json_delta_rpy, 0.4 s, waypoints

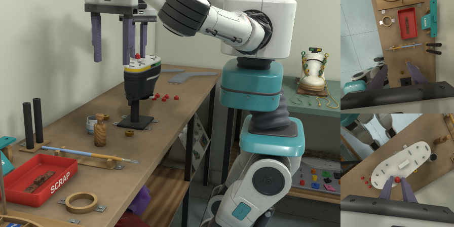R 464 -28 236, 0 0 -100, 69 73 0, 29. L 392 362 291, 0 0 -100, 100 -1 0, 70. Base. Camera -19 1282 485, 24 -91 -32, -96 -27 4

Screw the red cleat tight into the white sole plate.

{"right": {"position": {"x": 0.0, "y": 0.0, "z": -0.1}, "rotation": {"roll": 0.0, "pitch": -0.1, "yaw": 53.4}, "grip": 0.00}, "left": {"position": {"x": 0.1, "y": 0.1, "z": -0.1}}}
